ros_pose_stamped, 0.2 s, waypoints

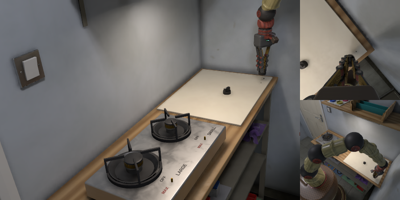R 462 -450 85, 1 -1 -100, -62 -78 0, 11. Base. Camera 86 1131 699, 51 -74 -43, -84 -53 -10
pose: {position: {x: 0.4616, y: -0.4496, z: 0.0848}, orientation: {x: 0.944, y: -0.330, z: 0.005, w: 0.002}}
gripper: {position: 0.0107}
base: {forward: 0.0000, left: 0.0000, turn_left: 0.000}

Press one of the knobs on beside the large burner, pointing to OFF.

pose: {position: {x: 0.4635, y: -0.3953, z: 0.1004}, orientation: {x: 0.950, y: -0.313, z: 0.001, w: -0.001}}
gripper: {position: 0.0000}
base: {forward: -0.0001, left: 0.0000, turn_left: 0.000}
